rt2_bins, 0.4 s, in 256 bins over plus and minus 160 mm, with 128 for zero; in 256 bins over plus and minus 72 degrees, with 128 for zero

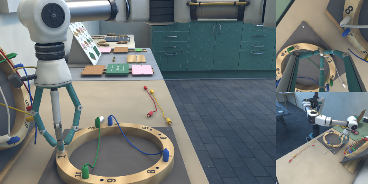R 676 -107 826, 0 0 -100, 26 -97 0, 20, tips 0 -16 200, 14 8 199, -14 8 199. Base. Camera 506 465 1145, -2 -95 -32, -100 3 0

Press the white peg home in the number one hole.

0 128 128 126 128 128 128 227 128 129 128 128 128 128 128 128 128 128 128 128
